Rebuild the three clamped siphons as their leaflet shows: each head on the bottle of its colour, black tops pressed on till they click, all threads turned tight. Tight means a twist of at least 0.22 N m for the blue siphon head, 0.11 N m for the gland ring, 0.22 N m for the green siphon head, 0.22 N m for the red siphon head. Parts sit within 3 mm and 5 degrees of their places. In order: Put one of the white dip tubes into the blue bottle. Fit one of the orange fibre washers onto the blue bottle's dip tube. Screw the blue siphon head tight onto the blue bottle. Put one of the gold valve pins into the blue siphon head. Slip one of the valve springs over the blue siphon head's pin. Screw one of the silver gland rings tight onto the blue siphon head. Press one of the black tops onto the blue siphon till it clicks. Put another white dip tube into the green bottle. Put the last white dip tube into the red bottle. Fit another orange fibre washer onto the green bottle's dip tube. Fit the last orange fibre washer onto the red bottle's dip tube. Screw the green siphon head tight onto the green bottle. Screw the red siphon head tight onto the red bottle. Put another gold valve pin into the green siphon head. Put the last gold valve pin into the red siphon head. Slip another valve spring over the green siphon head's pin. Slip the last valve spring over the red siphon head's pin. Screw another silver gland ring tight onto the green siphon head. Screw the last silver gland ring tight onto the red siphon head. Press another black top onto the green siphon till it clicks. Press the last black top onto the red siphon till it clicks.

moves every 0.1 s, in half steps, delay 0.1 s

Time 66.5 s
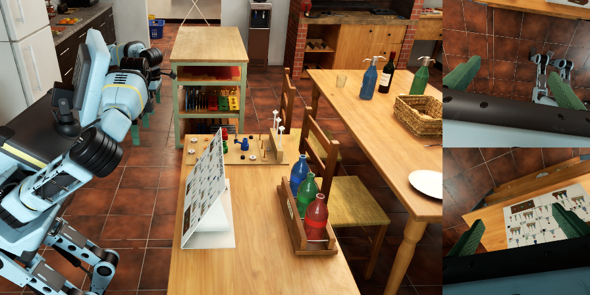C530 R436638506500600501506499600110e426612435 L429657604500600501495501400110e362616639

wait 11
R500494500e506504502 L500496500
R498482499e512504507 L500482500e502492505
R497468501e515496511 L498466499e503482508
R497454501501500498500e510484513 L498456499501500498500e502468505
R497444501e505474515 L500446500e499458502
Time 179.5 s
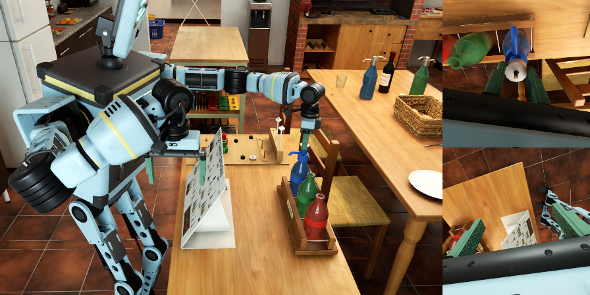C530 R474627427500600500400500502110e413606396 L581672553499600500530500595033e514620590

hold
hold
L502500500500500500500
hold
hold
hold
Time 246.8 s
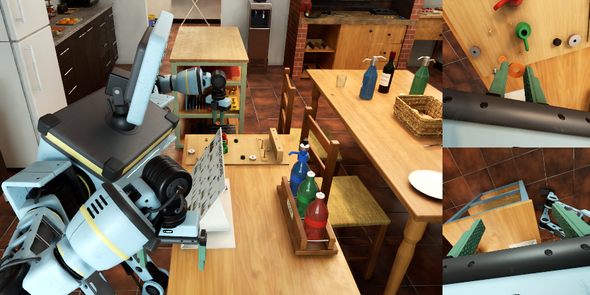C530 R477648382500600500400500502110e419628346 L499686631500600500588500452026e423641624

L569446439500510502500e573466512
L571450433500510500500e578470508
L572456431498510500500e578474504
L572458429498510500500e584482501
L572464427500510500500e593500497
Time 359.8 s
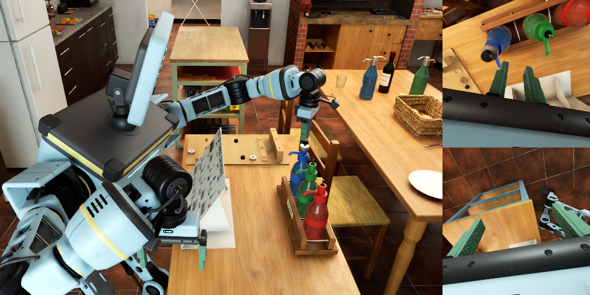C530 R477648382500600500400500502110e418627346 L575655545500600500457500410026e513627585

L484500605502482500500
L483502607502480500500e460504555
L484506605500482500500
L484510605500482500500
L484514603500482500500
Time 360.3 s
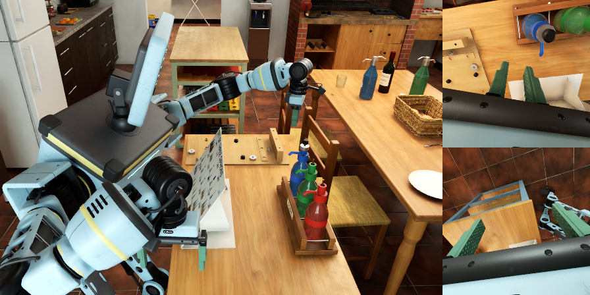C530 R477648382500600500400500502110e419627346 L571656571500600500471500404026e505629597

L484518603500482500500
L484522601500482500500
L486528601500482500500
L486534599502482500500
L486540597502482500500
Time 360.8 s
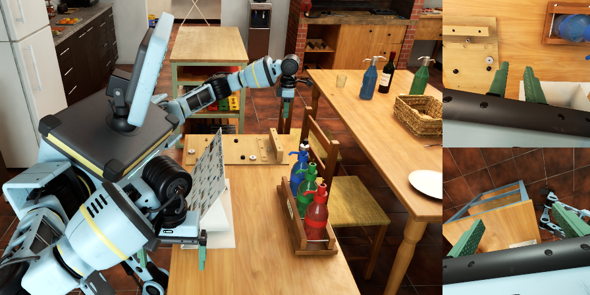C530 R477648382500600500400500502110e419627346 L566661599500600499488499401026e495634607

L486544595500482500500
L487552591500482500500
L487560585500482500500
L488568579500482500500
L488576573500482500500
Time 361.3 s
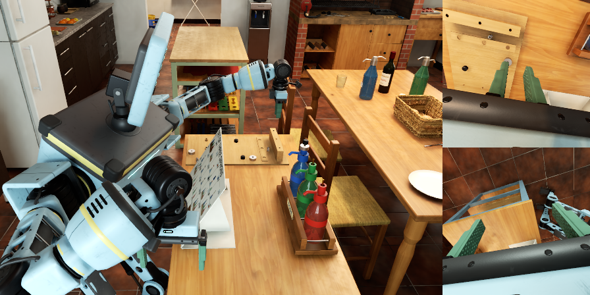C530 R477648382500600500400500502110e419627346 L562676627500600500507500400026e488640613

L491582565500482500500
L492590556502480500500
L495594544500482500500
L495600534500482500500e508514495
L496600526500482498500e513516493
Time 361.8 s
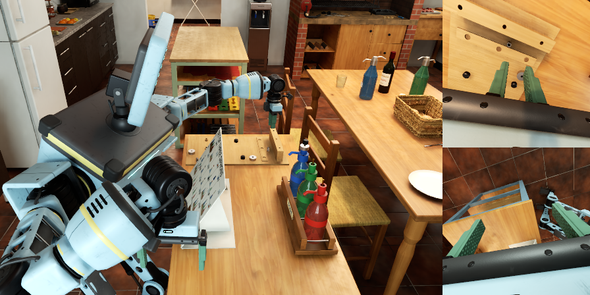C530 R477648382500600500400500502110e419627346 L559697641499600500523500403026e488643613

L497592516500484498500e515518491
L497578508500488500500
L500552502
L500530502
hold
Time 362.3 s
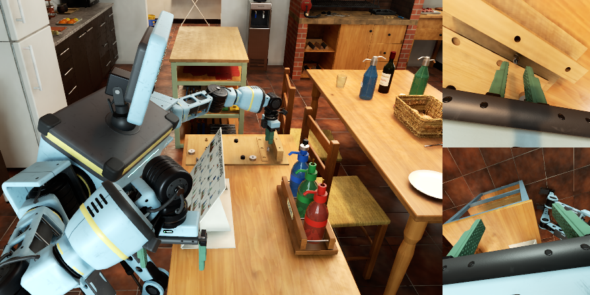C530 R477648382500600500400500502110e418627346 L558720646500600500534500406026e493649610

L500502500
hold
L500500500
L500502498
L500516498
L500530498
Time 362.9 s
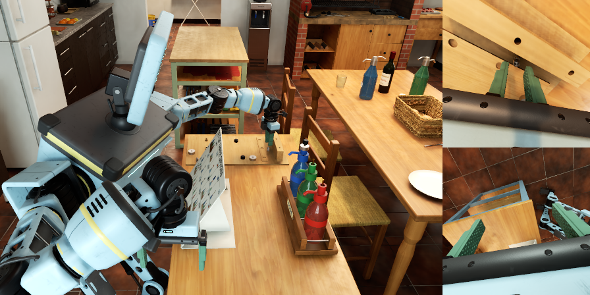C530 R477648382500600500400500502110e418627346 L559721646500600500534500406026e493649610

L502532498
L502524500
L500514500
hold
hold
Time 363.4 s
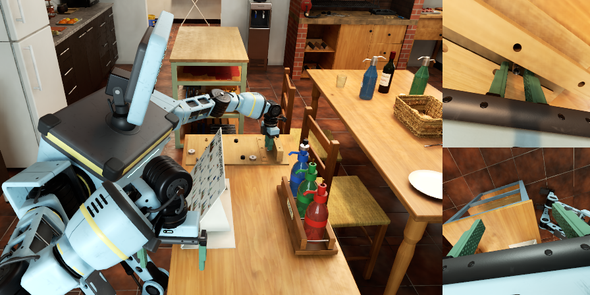C530 R477648382500600500400500502110e418627346 L559728646500600500534500406026e495652608

L500498500500500500474
hold
L500500500
hold
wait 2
L502472500
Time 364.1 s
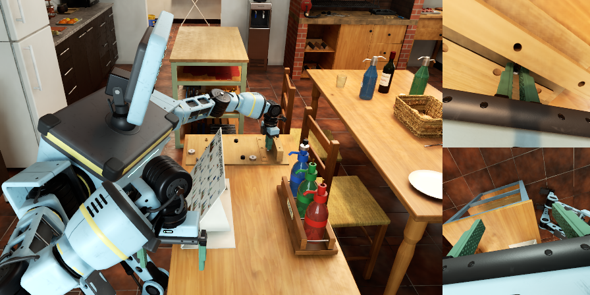C530 R477648382500600500400500502110e418627346 L559727645500600500534500406012e495652608

L504440498500502500500
L509416489500506500500
L516408473500510500500
L520414451500512500500
L517428431500512500500
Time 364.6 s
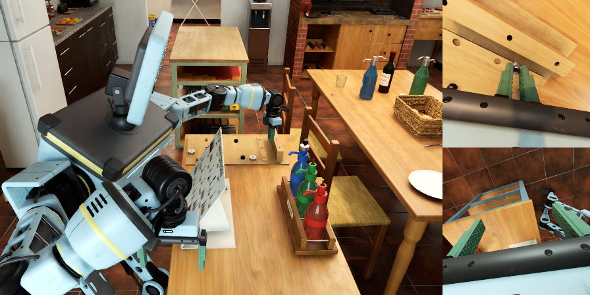C530 R477648382500600500400500502110e418627346 L561711643500600500530500405012e492646611

L513440417500510500500
L507446408500510502500
L503452406500512502500
L504456404500512500500
L504458404498510500500
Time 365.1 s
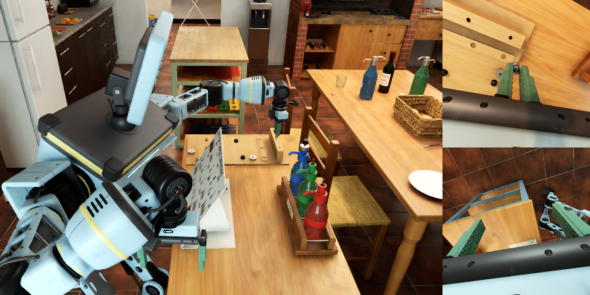C530 R477648382500600500400500502110e418627346 L564695620500600501520501402012e488642613

L504460404498512502500
Re500500502 L504460404500512502500e519484487
L504460402500510500500
L504458404498510500500
L506460404498512502500
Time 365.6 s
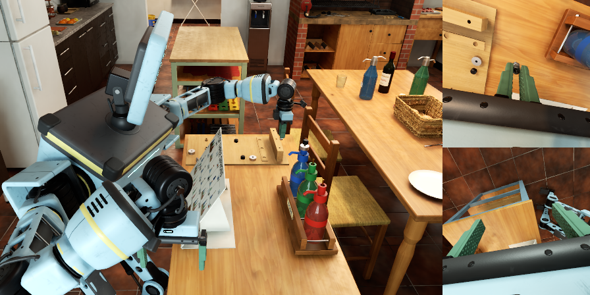C530 R477648382500600500400500502110e418627346 L566684594500600501510501400012e492639611

L507458406500512500500
Re500500502 L508458404500512500500e537478465
L510458404500510500500e541474459
L511456407500510500500e542474453
L516456405500512500500
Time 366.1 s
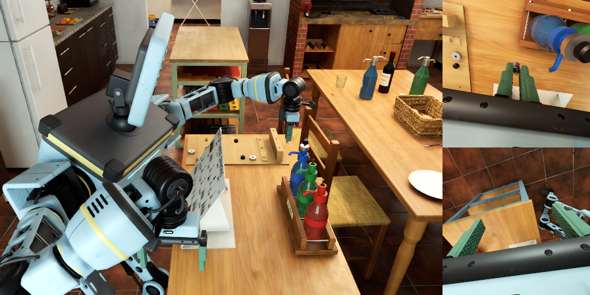C530 R477648382500600500400500502110e418627346 L568672568500600500499500400012e501635602

L517460407500512502500
L522460405498512500500
L524460406498510500500
L527462408500510500500
L533466410500512498500
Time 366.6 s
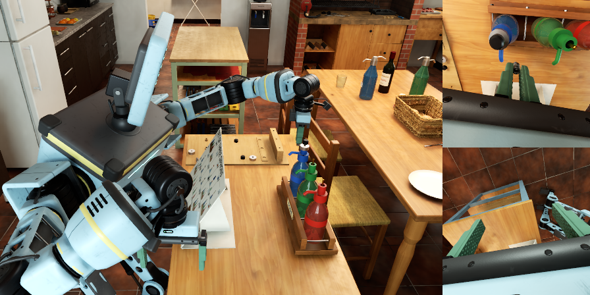C530 R477648382500600500400500502110e418626346 L574661542500600500489500401012e514628584

L537482419500510498500e529478418
L536498429500508500500e522482422
L526514456e514500451
L514526481500502498500e507512485
L506520496
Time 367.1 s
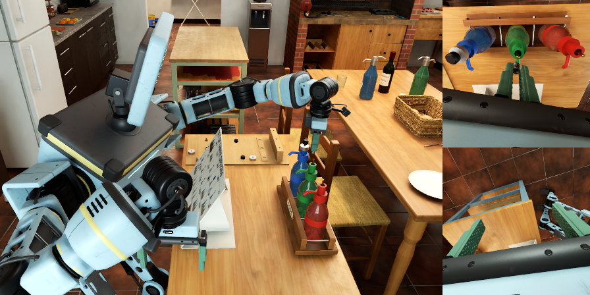C530 R477648382500600500400500502110e418626346 L583658522500600500481500402012e521624563

hold
hold
hold
hold
L498504500
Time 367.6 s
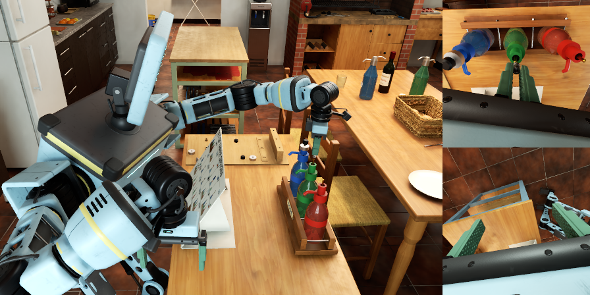C530 R477648382500600500400500502110e418626346 L583660522500600500480500402012e522625564

L498508500
L500510500
L500510500
L500510500
L500510500
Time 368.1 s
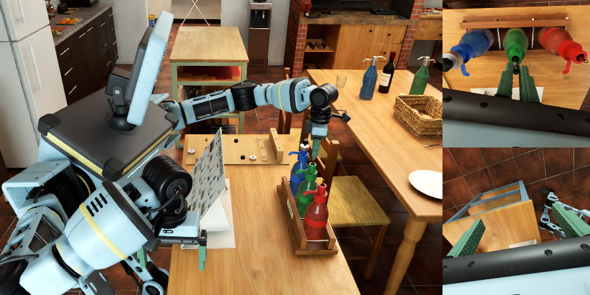C530 R477648382500600500400500502110e418626346 L583662522500600500480500402012e522626564

L500512500
L500512500
L500510500
L500510500
L500510500
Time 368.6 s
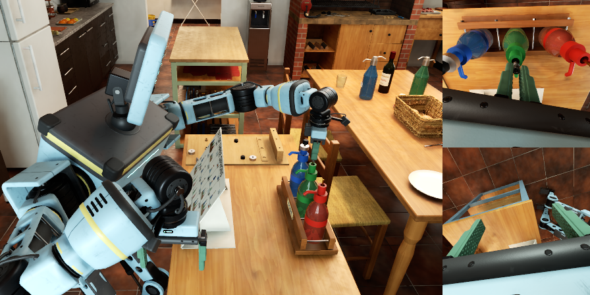C530 R477648382500600500400500502110e418626346 L583665522500600500480500402012e522627565

L500510500
L500510500
L500510500
L500510500
L500516500
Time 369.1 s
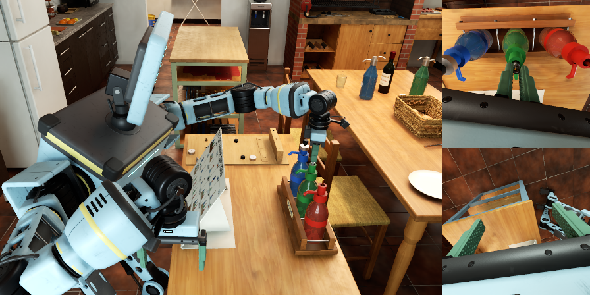C530 R477648382500600500400500502110e418626346 L583667522501600500480500402012e522628566

L500520500
L500500500
hold
hold
hold
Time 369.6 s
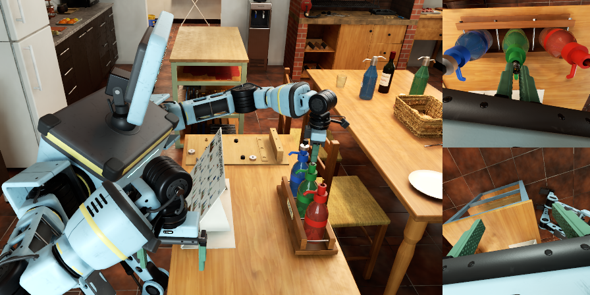C530 R477648382500600500400500502110e418626346 L583667522500600500480500402012e522629566

hold
hold
L500502500
L500504500
L500506500
